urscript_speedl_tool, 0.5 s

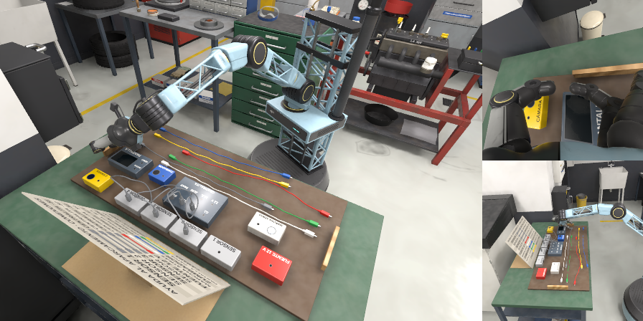R -447 620 705, -76 64 14, 46 37 81, 23, tips 0 -24 158, 30 124 157, 0 22 160, -30 124 157. Base. Camera 704, 3 68 73, 100 -5 0

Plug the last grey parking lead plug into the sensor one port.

speedl(in_tool([0.017, 0.063, -0.021, 0.00, 0.00, 0.00]), a=5)
rq_move(217)
set_thumb([0.000, 0.000, 0.000])
set_index([0.000, 0.000, 0.000])
set_middle([0.000, 0.000, 0.000])
set_ring([0.000, 0.001, -0.002])
set_base([0.000, 0.000, 0.000])
